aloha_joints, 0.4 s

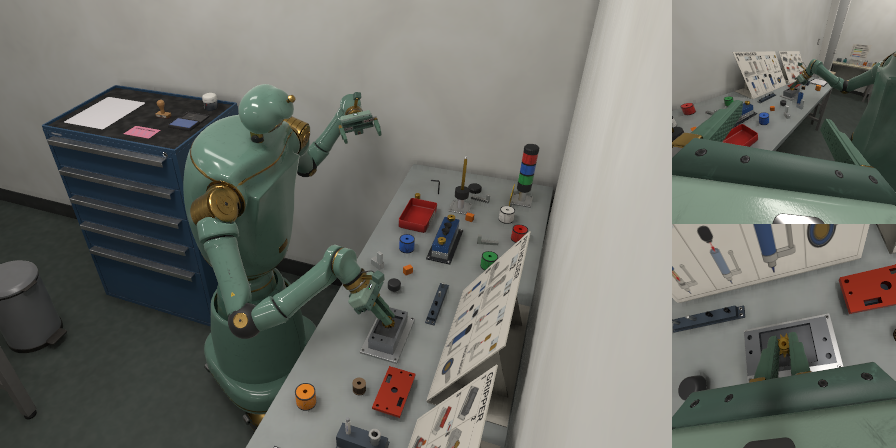R joints 49 37 -33 114 63 -107 -107, 602 -241 73, 64 2 -77, 2 -100 0, 15. L joints -3 33 71 125 -86 117 -85, 300 383 262, 53 -84 -9, -84 -52 -14, 110. Torso joints 230. Base. Camera 914 -1253 1157, -33 74 -59, 92 38 -4
[-0.056, 0.570, 1.237, 2.180, -1.507, 2.046, -1.487, 1.00, 0.849, 0.650, -0.572, 1.991, 1.093, -1.860, -1.870, 0.13, 0.230, 0.000, 0.000, 0.000]

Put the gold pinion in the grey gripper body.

[-0.056, 0.570, 1.237, 2.180, -1.507, 2.047, -1.487, 1.00, 0.841, 0.651, -0.577, 1.991, 1.082, -1.851, -1.873, 0.00, 0.230, 0.000, 0.000, 0.000]
